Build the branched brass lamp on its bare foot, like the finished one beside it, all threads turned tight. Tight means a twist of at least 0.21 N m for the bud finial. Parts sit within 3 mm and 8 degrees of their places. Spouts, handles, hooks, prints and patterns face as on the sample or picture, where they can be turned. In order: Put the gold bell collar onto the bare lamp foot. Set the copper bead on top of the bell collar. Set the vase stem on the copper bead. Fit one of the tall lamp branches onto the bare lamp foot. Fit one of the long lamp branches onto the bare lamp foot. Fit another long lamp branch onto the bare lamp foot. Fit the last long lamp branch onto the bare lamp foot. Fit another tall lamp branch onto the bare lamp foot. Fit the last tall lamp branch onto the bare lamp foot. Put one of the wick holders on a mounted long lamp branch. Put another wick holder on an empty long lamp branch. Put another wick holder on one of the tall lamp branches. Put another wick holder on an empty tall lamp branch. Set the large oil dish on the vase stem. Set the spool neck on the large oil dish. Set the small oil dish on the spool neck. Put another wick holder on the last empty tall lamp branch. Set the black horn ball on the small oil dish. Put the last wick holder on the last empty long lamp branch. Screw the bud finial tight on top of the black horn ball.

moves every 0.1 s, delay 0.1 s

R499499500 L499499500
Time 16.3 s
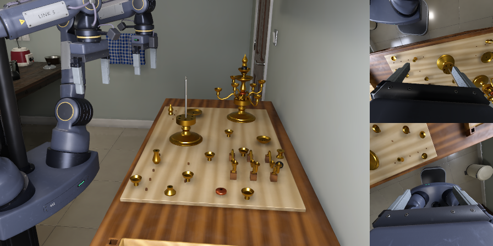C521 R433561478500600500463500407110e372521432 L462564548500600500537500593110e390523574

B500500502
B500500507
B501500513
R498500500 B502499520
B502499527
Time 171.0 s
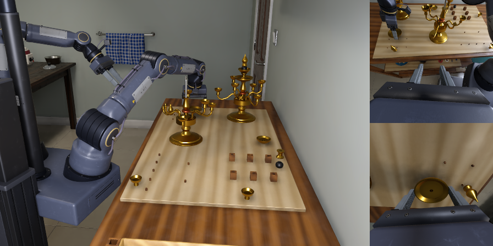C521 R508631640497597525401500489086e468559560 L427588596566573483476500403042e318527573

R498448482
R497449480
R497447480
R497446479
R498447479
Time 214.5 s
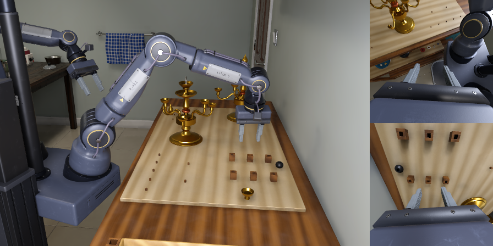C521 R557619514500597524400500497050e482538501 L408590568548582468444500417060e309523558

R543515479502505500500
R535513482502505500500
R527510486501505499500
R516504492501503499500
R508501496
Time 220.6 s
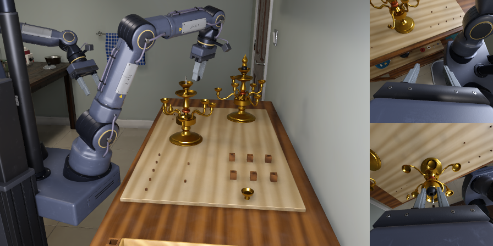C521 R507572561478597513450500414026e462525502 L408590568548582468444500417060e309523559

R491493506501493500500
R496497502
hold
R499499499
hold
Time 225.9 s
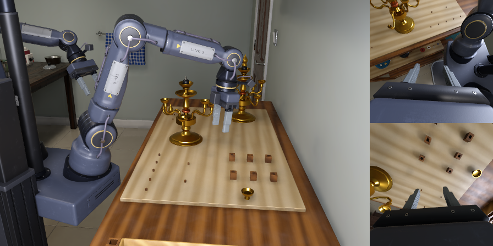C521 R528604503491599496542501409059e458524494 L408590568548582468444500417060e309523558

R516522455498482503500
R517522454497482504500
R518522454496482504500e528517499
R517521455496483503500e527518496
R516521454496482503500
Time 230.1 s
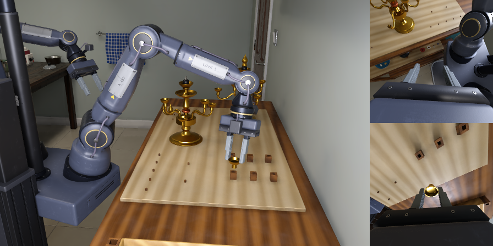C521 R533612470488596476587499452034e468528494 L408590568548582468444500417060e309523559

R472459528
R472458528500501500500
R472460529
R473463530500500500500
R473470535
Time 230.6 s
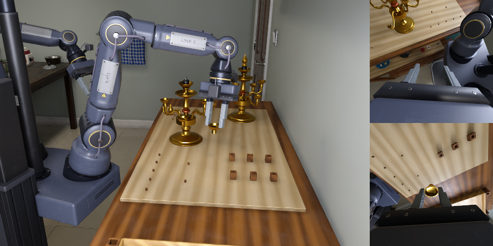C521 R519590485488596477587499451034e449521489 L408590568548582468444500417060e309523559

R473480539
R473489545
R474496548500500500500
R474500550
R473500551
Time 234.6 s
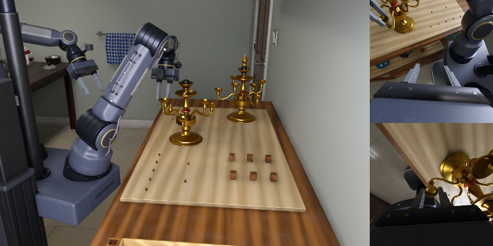C521 R474603584491596474587496451034e470533522 L408590568548582468444500417060e309523558

R500505499
R500505499
hold
R499501499
hold
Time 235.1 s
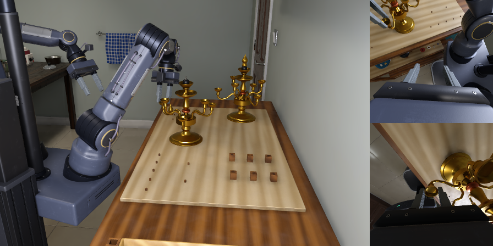C521 R474605584491596474587496451034e471533522 L408590568548582468444500417060e309523558

hold
hold
R499500499500500500516
hold
hold
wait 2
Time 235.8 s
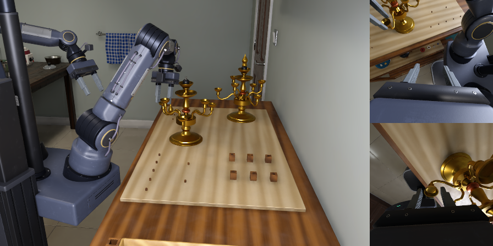C521 R474606583491596474587496451050e471533522 L408590568548582468444500417060e309523558

hold
R500493503
R502483509501499500500
R503485520503495499500
R504498532505491498500
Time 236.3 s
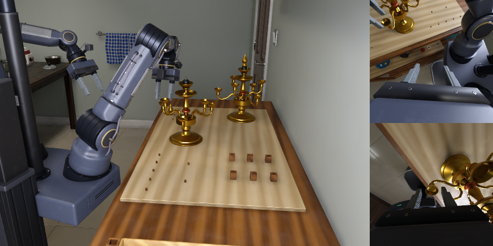C521 R475602586491596475588496452050e470534523 L408590568548582468444500417060e309523558

R504511541507488497500
R504518546508487497500e507520531
R503519548508486498500
R504520548508486499500
R503520548508486499500
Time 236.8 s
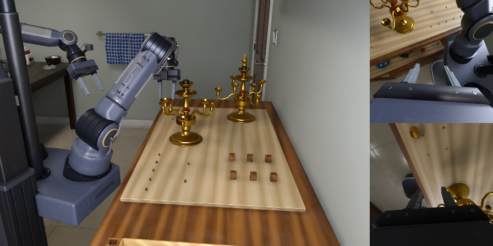C521 R477609610499599486596497474050e473542538 L408590568548582468444500417060e309523558

R503520547507486500500
R503520547506486500500
R503519545505486500500
R503517541504486500500
R502513532504487500500
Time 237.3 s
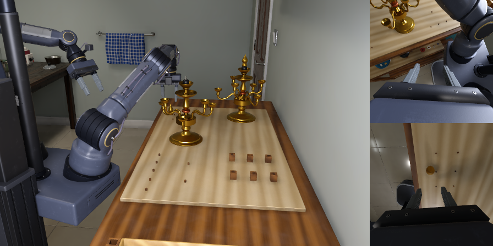C521 R479620635500600496600500499050e470558557 L408590568548582468444500417060e309523558

R501509521503490500500
R501504511502494500500
R500501504
hold
hold
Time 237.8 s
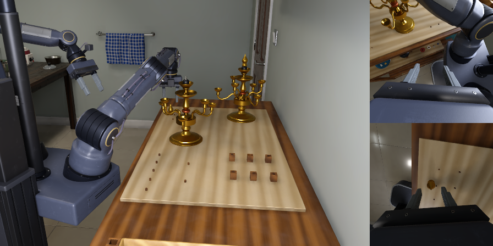C521 R479624644500600499599500512050e466567567 L408590568548582468444500417060e309523558

hold
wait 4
R499513498
R499526498
R499528497
R500520498
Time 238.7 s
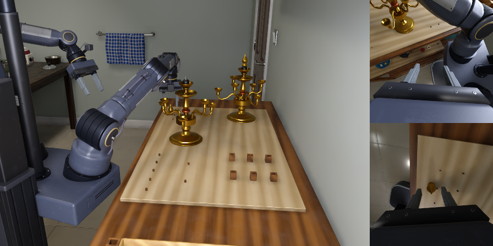C521 R479631644500600499599500512050e467568566 L408590568548582468444500417060e309523558

R500511498
R499505499
hold
R500499499
R500498499500500500460
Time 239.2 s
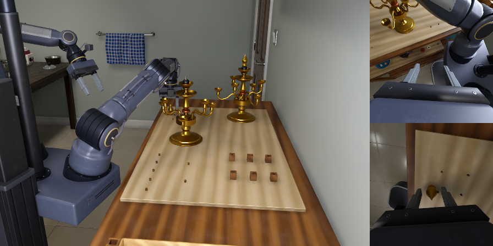C521 R479636643500600499599500512050e469570566 L408590568548582468444500417060e309523558

R500499499500500500460
R499499499500500500460
R499499499500500500460
R500499499500500500468
R500499499
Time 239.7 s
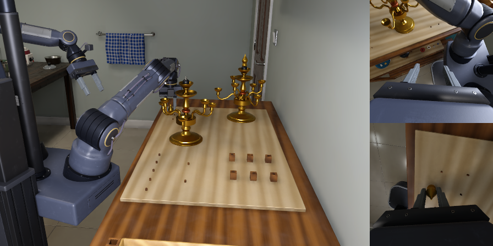C521 R479636643500600499599500512027e469570566 L408590568548582468444500417060e309523558

R499497498
R498486495501499500500
R497473490501496500500
R494467479500492500500e508476480
R490466468499488500500e512469469
R488466460500485500500
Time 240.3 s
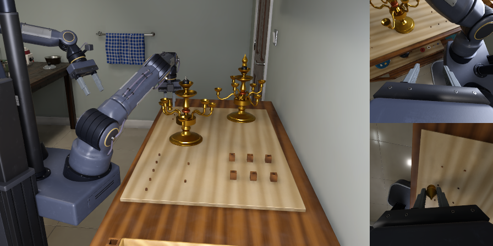C521 R478627639500600500598500518027e470563561 L408590568548582468444500417060e309523558

R488467457500484501500
R490466455499483501500
R493467456499483500500
R499465456500483500500
R504464457500483500500
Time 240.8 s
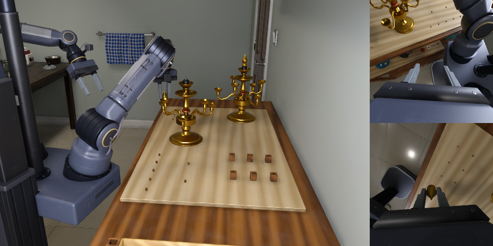C521 R473609617500600500589500546027e475544538 L408590568548582468444500417060e309523558

R507464457499483500500
R508464457499484500500
R508464457499484501500
R508464457500483501500
R508464457500483500500
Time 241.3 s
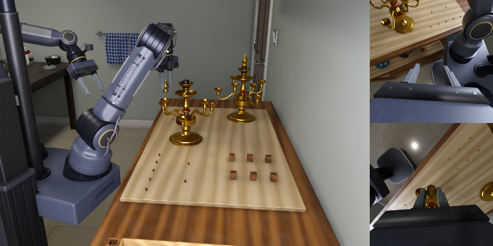C521 R477591594500600500571500570027e472532516 L408590568548582468444500417060e309523558

R508464457500483500500
R509464458499483500500
R511466460499483500500
R518472469500483500500
R525479479500484500500
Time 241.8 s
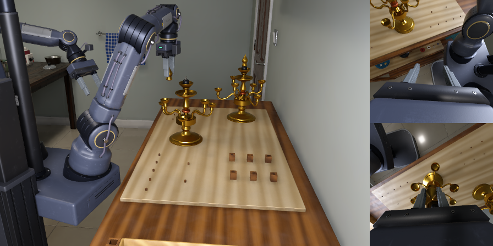C521 R482572572500600500545500589027e461525497 L408590568548582468444500417060e309523558

R528488491500485500500
R526494498500486500500
R516498500500491499500
R507498499500496499500
hold
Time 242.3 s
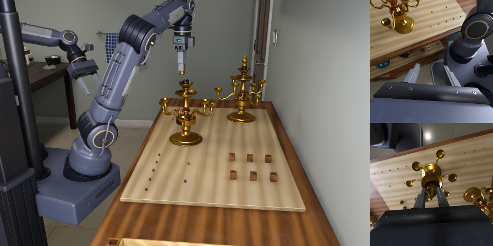C521 R495566567500600500521500598027e463525498 L408590568548582468444500417060e309523559

hold
hold
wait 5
R502499499
R505500499
R506501498
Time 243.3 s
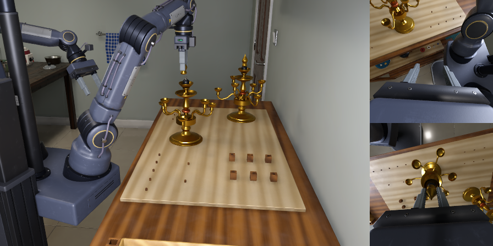C521 R496566567500600500520500598027e463526498 L408590568548582468444500417060e309523558

R504501498
R501502499
R500504499
R499505499
R499505499
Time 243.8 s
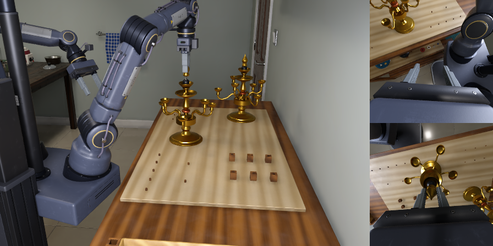C521 R498568566500600500520500598027e464526498 L408590568548582468444500417060e309523558

R499504499
R499504499
hold
R499500499
R499500500
R499500500500503500500
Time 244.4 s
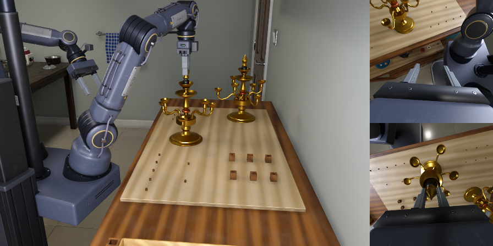C521 R498570566500600500520500598027e463526498 L408590568548582468444500417060e309523558

R499500500500521500500
R499500500500542500500e501501500
R499500500500552500500
R499500499500553500500
R499500500500553500500
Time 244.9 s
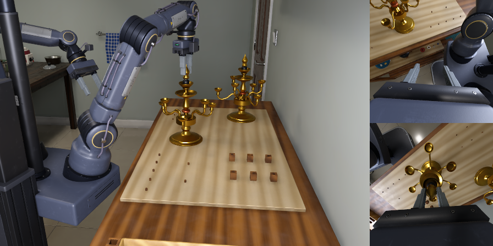C521 R498570566500600500565500576027e463526498 L408590568548582468444500417060e309523559

R499500500500554500500
R499500500500554500500
R499500500501554500500
R499500500501553500500
R499500500500554500500
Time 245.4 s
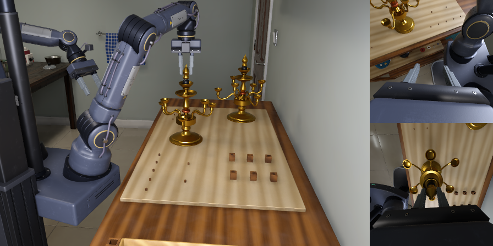C521 R498570566500600500599500487027e462525498 L408590568548582468444500417060e309523559

R499500500500554500500
R499500500500554500500
R499500500501553500500
R499500500501553500500
R499500500500553500500
